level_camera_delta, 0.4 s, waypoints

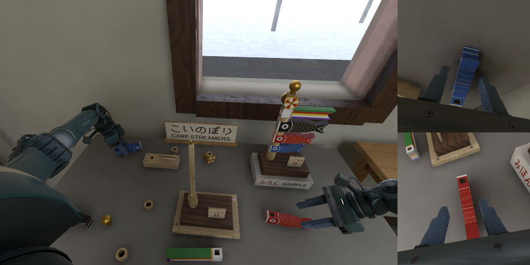R 303 522 265, -71 69 15, 20 0 98, 48. L -326 569 590, 26 96 12, -41 0 91, 48. Base. Camera 594, 0 63 78, 100 0 0

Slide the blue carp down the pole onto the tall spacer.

R500500500 L500506500500500501500
